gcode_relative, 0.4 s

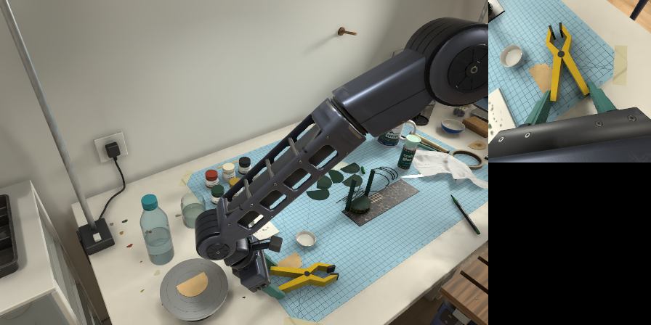R 546 526 18, -25 -53 -81, -91 42 0, 67. Camera 188 843 725, 67 -43 -61, -54 -84 0

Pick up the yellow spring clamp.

G91 G1 X6.3 Y-3.7 Z25.0 A1.0 B-0.1 C0.0 S62.2
